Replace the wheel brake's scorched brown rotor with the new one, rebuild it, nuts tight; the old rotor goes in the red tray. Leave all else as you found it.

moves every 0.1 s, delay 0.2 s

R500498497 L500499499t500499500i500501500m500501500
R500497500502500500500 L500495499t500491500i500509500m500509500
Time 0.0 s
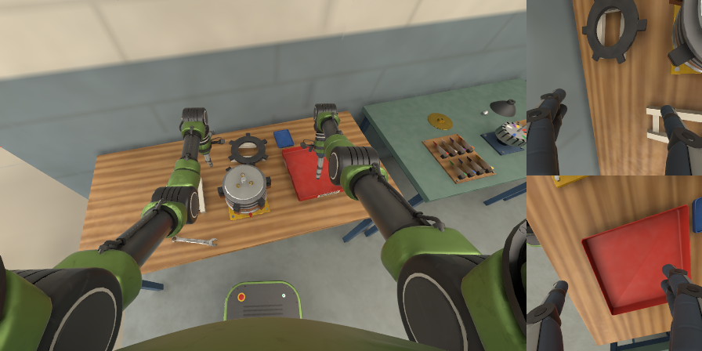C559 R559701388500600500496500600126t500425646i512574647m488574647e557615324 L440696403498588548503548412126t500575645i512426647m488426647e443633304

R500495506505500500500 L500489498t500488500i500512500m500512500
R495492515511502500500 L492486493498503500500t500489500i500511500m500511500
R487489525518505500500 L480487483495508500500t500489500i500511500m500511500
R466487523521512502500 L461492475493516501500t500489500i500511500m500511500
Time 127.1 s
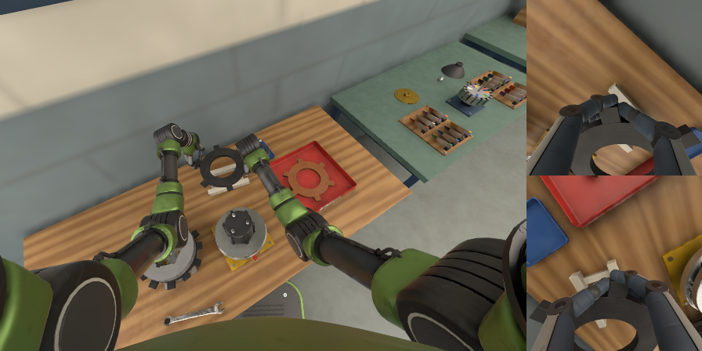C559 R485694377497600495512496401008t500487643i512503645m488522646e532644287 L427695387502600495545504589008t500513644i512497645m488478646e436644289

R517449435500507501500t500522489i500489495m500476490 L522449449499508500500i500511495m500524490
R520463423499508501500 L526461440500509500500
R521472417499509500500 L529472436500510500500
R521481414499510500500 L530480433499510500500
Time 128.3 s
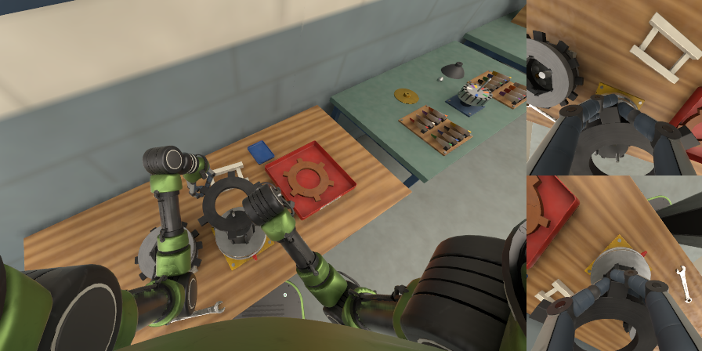C559 R502671308495600497483497401008t500487643i512503645m488522646e559658244 L450671334500600494568504574008t500512644i512496645m488477646e445658250

R504525483 L507525485
R501525494 L503525493
R500520498 L501521497500501500500
R500512499 L501512498
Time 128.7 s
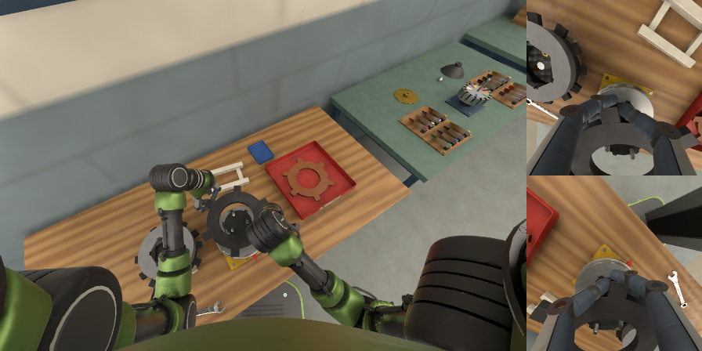C559 R504679300496600496480495402008t500487643i512503645m488522646e567657238 L453679328500600494570505571008t500512644i512496645m488477646e446658240

R500506498
Rt500521489i500490495m500474488
L501499498t500479489i500510496m500526489
hold
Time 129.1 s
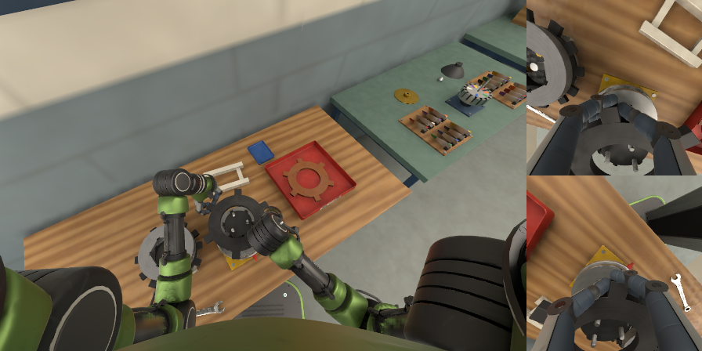C559 R505682300496600496480495402008t500487643i512503645m488522646e568657237 L453682327500600494571505571008t500512644i512496645m488477646e446658239

hold
R500500501 L501501500
R500503502 L502503501
R500505502 L502505501
R500507501 L502507501
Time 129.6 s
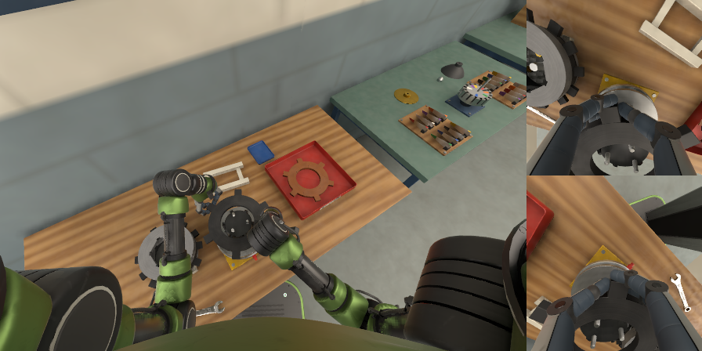C559 R505683300496600496480495402008t500487643i512503645m488522646e568657237 L453683328500600494571505571008t500512644i512496645m488478646e446658238

R500508500i500491496 L502508500
R500509500 L501509499
R500511500 L501510499
R499514500 L501513499
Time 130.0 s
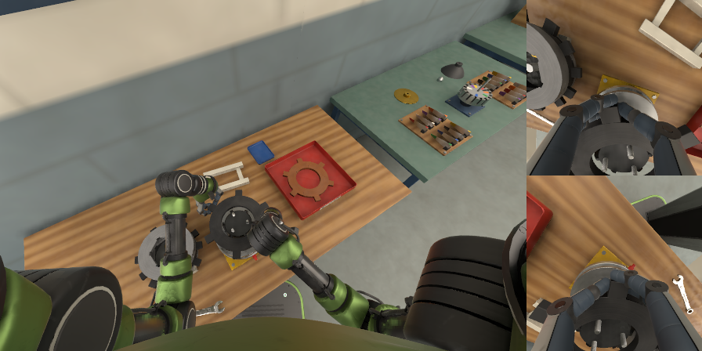C559 R505686300496600496480495402008t500487643i512503645m488522646e569656236 L453686328499600494571505571008t500512644i512496645m488478646e446658238

R499521500 L501520499
R500527499 L501527498m500526488
R500533499 L501533498
R500534499 L501535498
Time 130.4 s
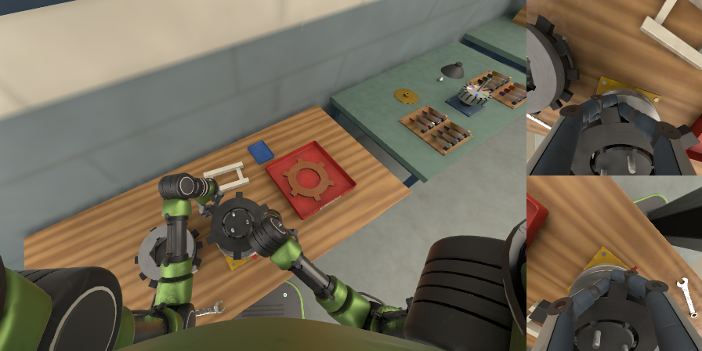C559 R505693300496600496480495402008t500487643i512503645m488522646e570656235 L453693328500600494571505571008t500512644i512496645m488478646e446658236

R500534500 L501534498
R500530500 L501531499
R500524500 L501524498
R499516499 L501516499
